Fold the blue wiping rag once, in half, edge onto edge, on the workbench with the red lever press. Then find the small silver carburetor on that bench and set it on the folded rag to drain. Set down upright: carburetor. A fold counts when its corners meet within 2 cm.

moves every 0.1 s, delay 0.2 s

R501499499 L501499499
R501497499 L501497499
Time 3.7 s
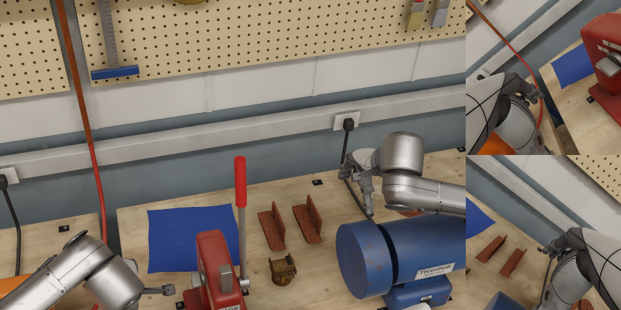C542 R569730475500600500476500597104t509490633i525612635m507613635r489613631e657709427 L450747414500600500524500403103t509510633i525388635m507387635r489387631e390700331

R501492499e499494501 L500492499e500494502
R500485499e499486501 L500484499e500486502
R500478498e499479501 L501478499e500480502
R501473498e498478501 L501473498e500479502
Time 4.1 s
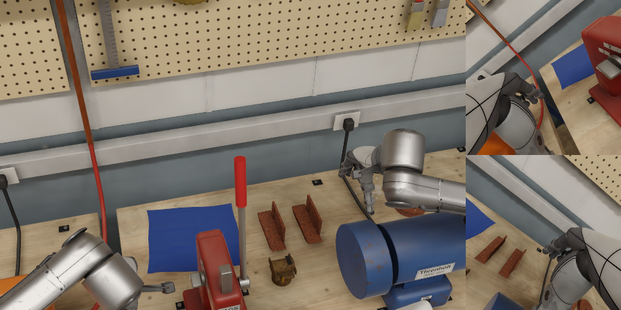C542 R569727475500600500476500597104t509490633i525612635m507613635r489613631e657706427 L450744414500600500524500403103t509510633i525388635m507387635r489387631e390697331

R501473499e498478502 L501473499e500479502
R501477499e498480501 L501477499e500481502
R501482499e499484501 L500483499e500485502
R501482499e499484501 L500483499e500484502
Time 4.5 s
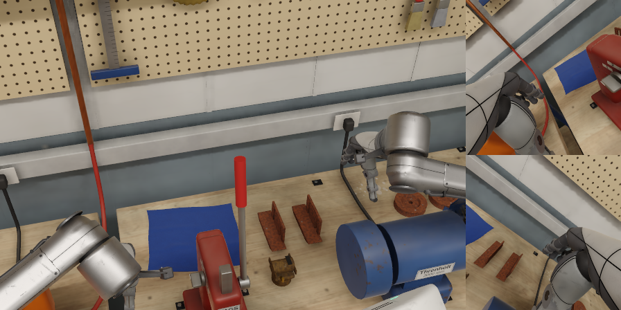C542 R569717475500600500476500597104t509490633i525612635m507613635r489613631e657696427 L450733414500600500524500403103t509510633i525388635m507387635r489387631e391687331

R500480499e499482501 L501481499e500483503
R500480499e499481501 L501479499e500482502
R501482498e499484501 L501482498e500484502
R501483498e499485501 L500482498e500485502
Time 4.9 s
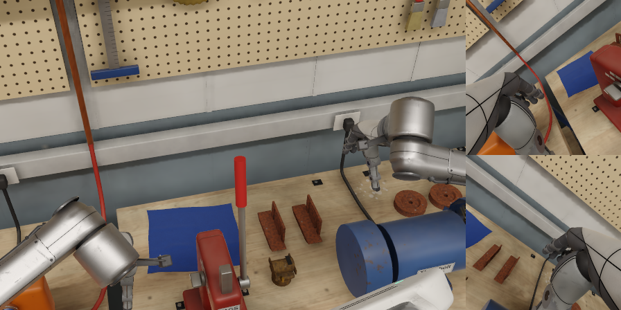C542 R569709475500600500476500597104t509490633i525612635m507613635r489613631e657688427 L450726414500600500524500403103t509510633i525388635m507387635r489387631e391680331

R501481499e499483501 L500481499e500483502
R500481499e499482501 L500482499e500483503
R500486499e500484501 L501486499e500484503
R501493499 L501493499
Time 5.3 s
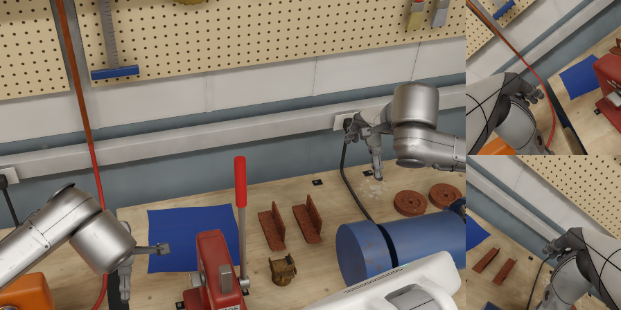C542 R569701475500600500476500597104t509490633i525612635m507613635r489613631e657681427 L450718414500600500524500403103t509510633i525388635m507387635r489387631e391672331

hold
hold
hold
hold
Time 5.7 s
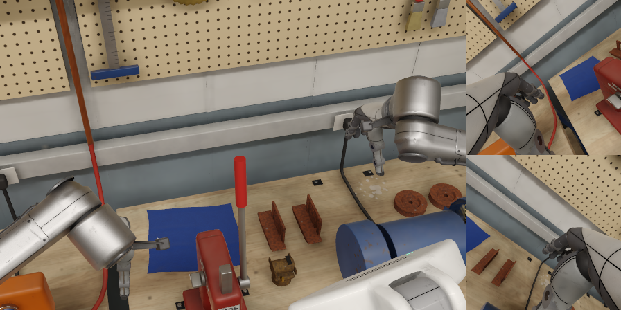C542 R569700475500600500476500597104t509490633i525612635m507613635r489613631e658678427 L450717414500600500524500403103t509510633i525388635m507387635r489387631e390669331

hold
R500499498e503486497
Re505470493
Re506462490
Re504464490
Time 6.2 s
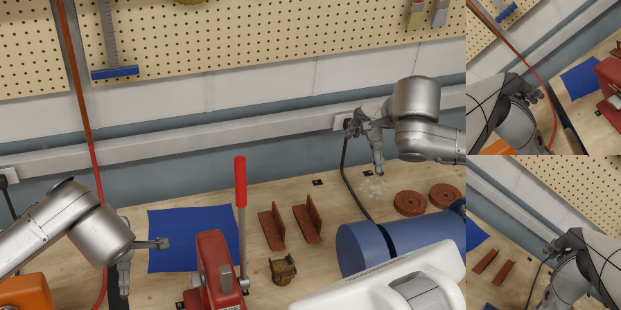C542 R569700475500600500476501597104t509490633i525612635m507613635r489613631e659672425 L450717414500600500524500403103t509510633i525388635m507387635r489387631e391669331

Re503467490
Re501470491
Re499469491
Re498470491
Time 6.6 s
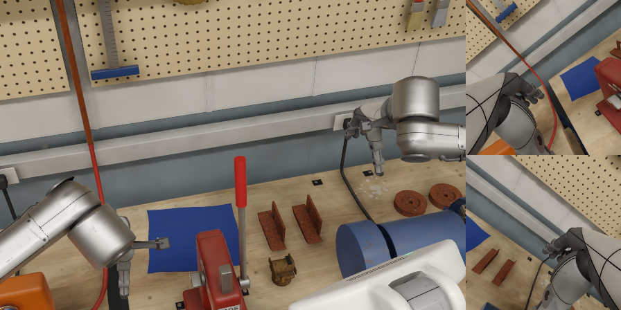C542 R569700475500600500476500597104t509490633i525612635m507613635r489613631e661657420 L450716414500600500524500403103t509510633i525388635m507387635r489387631e390669331

Re497472491
Re495473492
Re494473492
Re494479494
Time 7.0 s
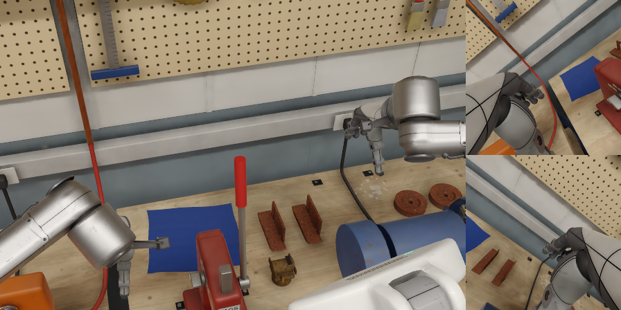C542 R569700475500600500476500597104t509490633i525612635m507613635r489613631e660645416 L450717414500600500524500403103t509510633i525388635m507387635r489387631e390669331

hold
R501499499
hold
hold
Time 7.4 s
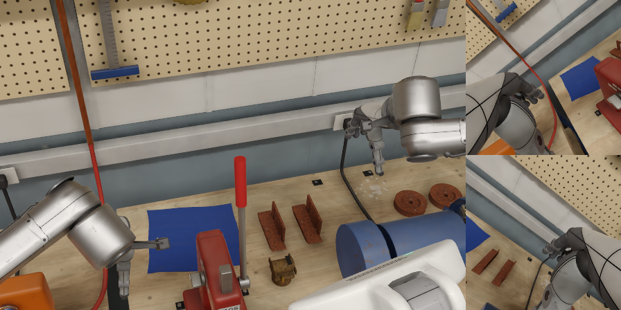C542 R569699474500600500476500597104t509490633i525612635m507613635r489613631e659639414 L450716414500600500524500403103t509510633i525388635m507387635r489387631e391669331

R494507501m500499500r500499500 L500505506t500499500i500501500m500501500r500501500
R485516504500501500500t501504501i500496501m500496500r500496500 L499512515500501500500t501496501i500504501m500504500r500504500
R474526509500502500500t501507501i500493501m500493500r500493500 L498520526500502500500t501493500i500507500m500508500r500508500
R466533512500503501500t502510500i500490500m500490500r500491500e467511531 L497526534t501491500i500509500m500510500r500510500
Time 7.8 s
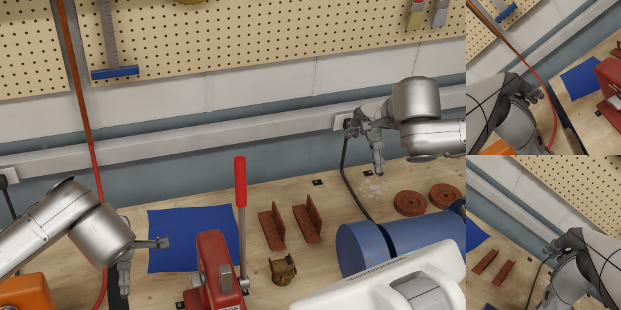C542 R567702475500600500476500597104t509490633i525612635m507612635r489612631e656640417 L450718416500600500524500403103t509509633i525389635m506388635r489388631e391672334

R464536512500503501500t502510500i500490499m500490500r500490500 L497529537501502500500t502490500i500510500m500510500r500510500
R465536511501503500500t502510500i500491499m500489500r500489500 L498528537501502500500t502490500i500509500m500510500r500510500
R465535510501503501500t502509500i500491500m500489500r500489500 L499527535501502500500t502490500i500510500m500510500r500510500
R466536510t502510500i500490500m500489500r500489500 L499528535501502500500t502490500i500510500m500511500r500510500
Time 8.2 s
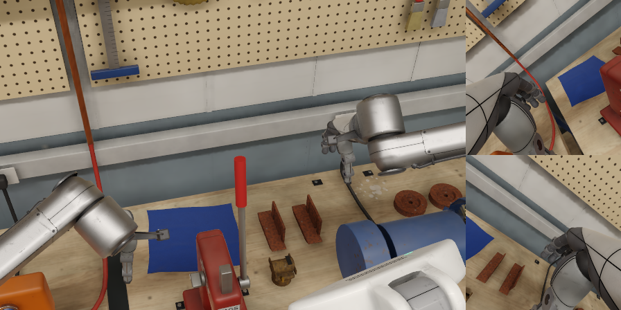C542 R553716480500600499480501598081t511503634i525599635m506600635r489600631e641646430 L448730431500600499521499402080t511497634i525401636m506400635r489400631e392683345

R466537511501502501500t502510500i500490500m500490500r500490500e460524524 L499528536502502500500t502490500i500511500m500511500r500510500
R466538512501503501500t502510500i500490500m500490500r500490500 L500529537502502500500t502489500i500511500m500511500r500511500
R467537513t502510500i500490500m500490500r500490500 L500530537t502490500i500511500m500510500r500511500
R468538512500502501500t501509500i500489500m500490500r500490500 L500531537501501500500t501491500i500507500r500511500
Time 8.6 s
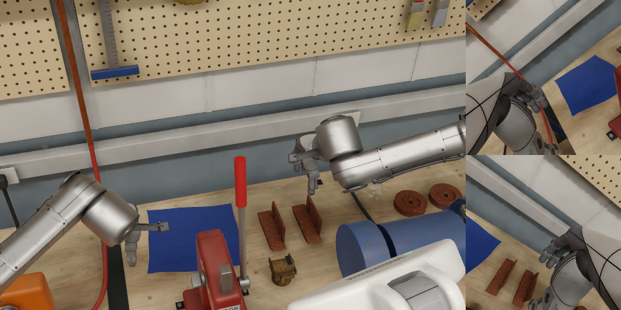C542 R538732485499600499483500599055t513515634i525586635m506586635r489586631e624656440 L447742447501600500518499402054t513485634i525414636m506414635r489413631e396693356

R469538512t501508500i500495500m500495500r500495500e462529513 L502530537t501493501i500505500m500505500r500505500
R469538512t500502500i500496500m500496500r500496500 L503530537t500498500i500504500m500504500r500503500
R470538513t500502500 L503530537t500501500i500501500m500501500
R471540513t500507498i500495499m500497499 L503531537t500493498i500506499m500503499
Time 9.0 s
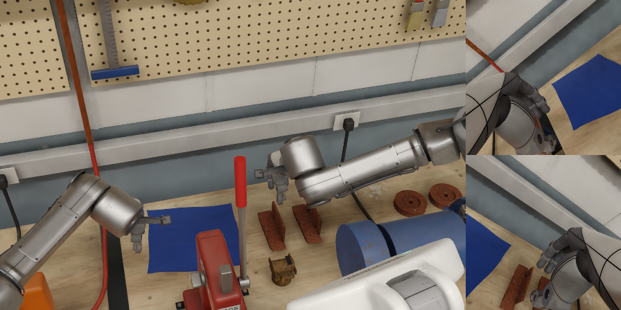C542 R523749491499600499486501599034t515526634i525575635m506576635r489576631e608668445 L447756463501600499517499401034t515474634i525424636m506424635r489424631e403702367

R471540513t500501500i500499500m500499500e460535503 L504531538t500499500i500501500m500501500
R471540513t500503500i500498500m500499500 L504532538t500497500i500502500m500501500
R471539513t500498501i500502500m500501500 L504532538t500502501i500498500
R472539513m500501500 L504531537
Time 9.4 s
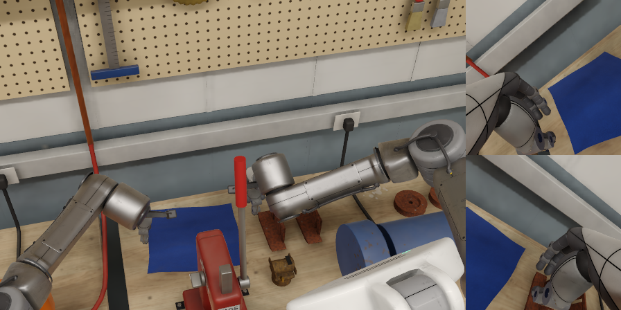C542 R510767496499600499486501599028t515529633i525572635m506573635r489574631e592683446 L447770480501600499517499401028t515471634i525428635m506426635r489425631e413710379

R478531511i500502500 L504525530
R485522507e472522492 L503517521
R493510503 L502507510
R499501500502500500500
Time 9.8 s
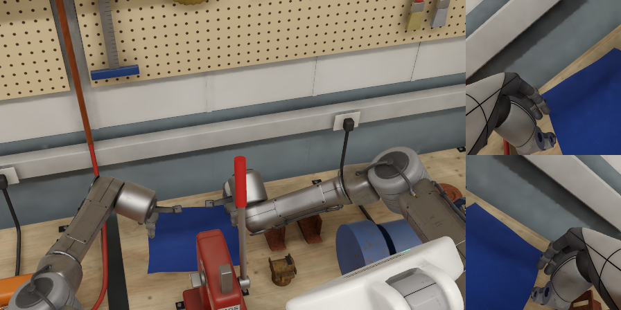C542 R498782501499600498486501599030t515528634i525574635m506574635r489574631e578695443 L448782495501600499517499401030t515472634i525426635m506426635r489425631e425715389

L501498499
hold
hold
hold
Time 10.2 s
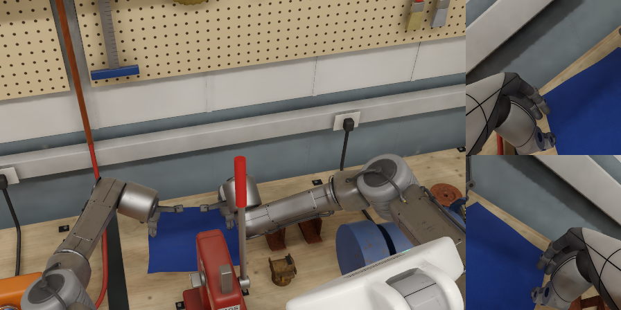C542 R497784502499600500486500599030t515528634i525574635m506574635r489574631e577696443 L448784496501600500517500401030t515472634i525426635m506426635r489425631e426715389

L502497499
R502498499
hold
hold
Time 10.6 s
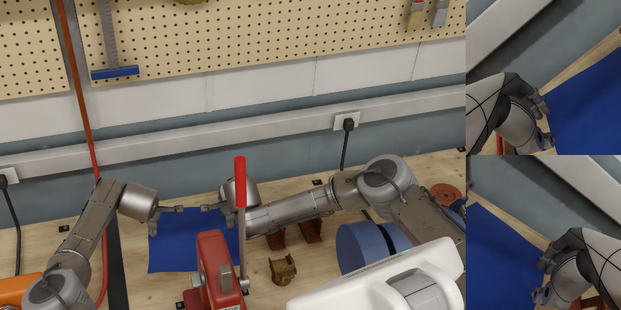C542 R497784502499600500486500599030t515528634i525574635m506574635r489574631e577696443 L448784496501600500517500401030t515472634i525426635m506426635r489425631e426715389

hold
R501506498 L502505499
R501513498 L504513499
R501519498 L504519499
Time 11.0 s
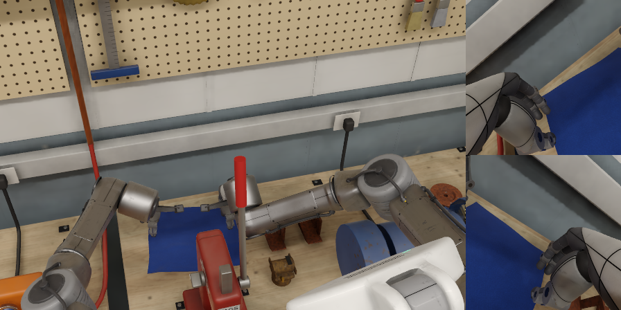C542 R497784502499600500486500599030t515528634i525574635m506574635r489574631e577697443 L449784496501600500517500401030t515472634i525426635m506426635r489425631e426715389

R502521499500501500500 L503521499
R502517499 L502517499
R501511498 L501510499
L502503498
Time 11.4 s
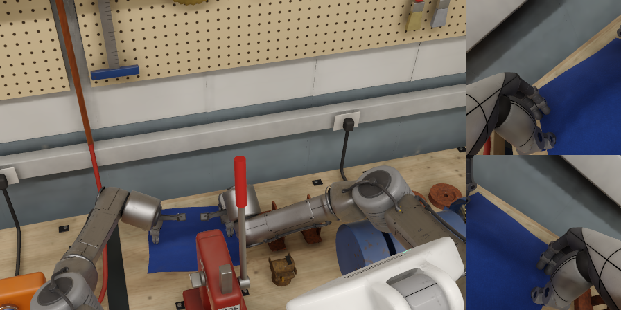C542 R497793502499600500487500599030t515528634i525574635m506574635r489574631e575703441 L449793497501600500517500401030t515472634i525426635m506426635r489425631e429719390

L502500498
hold
hold
hold
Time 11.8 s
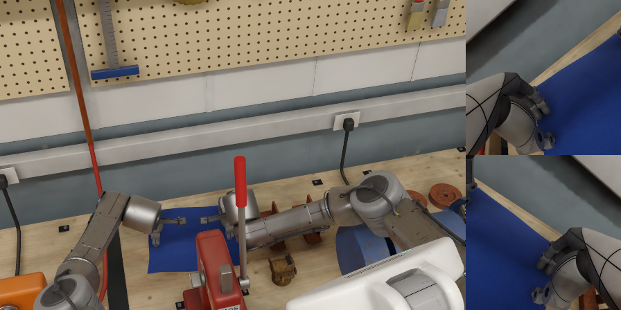C542 R497794502499600500487500599030t515528634i525574635m506574635r489574631e574704440 L449794497501600500517500401030t515472634i525426635m506426635r489425631e430720390

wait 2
R502499498 L502498498
Lm500500501
hold
L501499498
hold
Lm500500499
R501500499 L501500499
R501502498 L501501499
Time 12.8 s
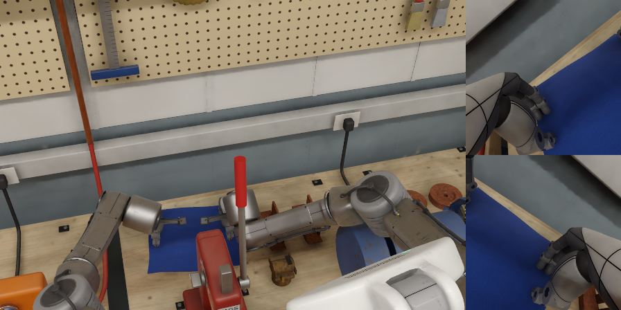C542 R497794502499600500487500599030t515528634i525574635m506574635r489574631e575704440 L449794496501600501517500401030t515473634i525426635m506426635r489425631e430720390

R501502498
R501503498 L502501498
R501503499t500499500 L502502499
hold
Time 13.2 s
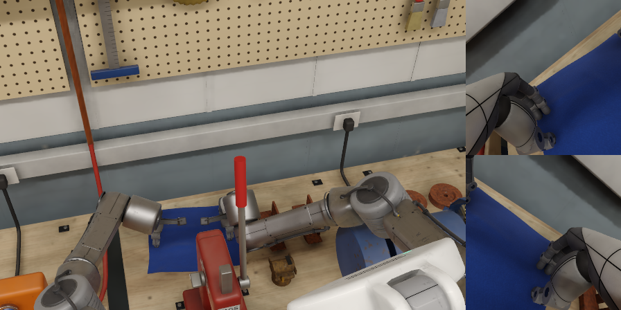C542 R497794502499600500487500599030t515528634i525574635m506574635r489574631e574705440 L449794496501600500517500401030t515472634i525426635m506426635r489425631e430720390

Rt500499500 Lm501500501
L501502499
Rt500499501
Rt500503500i500499500r500497500 Lm500499501
Rt500508499i500497500m500498500r500495500 Lt501497500i500502500m499503500r500503500
R501502498t501512497i499494499m500496499 Lt501495500i500504500m499505500r500505500
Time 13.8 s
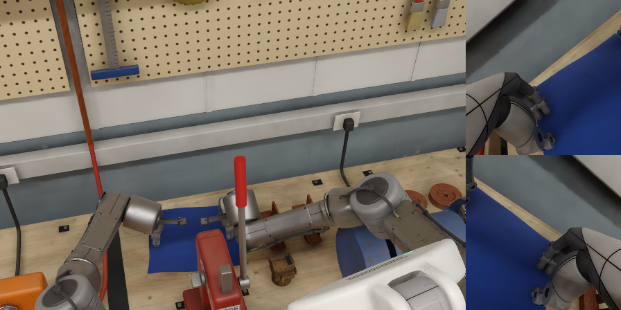C542 R497794502499600500487500599029t515528634i525574635m506574635r489573631e574705440 L449794496501600500517500401029t515472634i525426635m507427635r489425631e430720390

Rt501511497r500497500 Lr500505500
R501502499t500506498i500496499m500497499r500498500 L501502499t501494500i500504500m500504500r500505500
Rt499502500m500498500r500498500 L501501499i500504500m500504500r500505500
R501502498t499501500i500498500 Lt501493499i500504500m500504500r500505500
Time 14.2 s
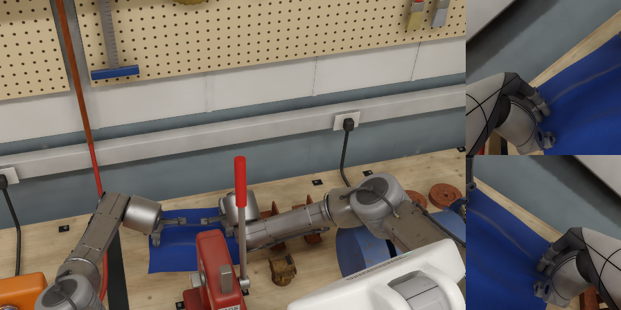C542 R497795502499600500487500599013t517540631i524568634m506570634r489568631e574705440 L449794496501600500517500401024t515471635i525431635m506432635r489431631e430720390

R501502498t499501500r500498500 Lt501493499i500504500m500504500r500505500
Rt499502500i500498500m500499500 Li500504500m500504500r500505500
R502503498t499502500 Lt501496500i500504500m500504500r500505500
Rt499502500i500498500m500499500r500499500 Lt501496500i500504500m500504500r500505500
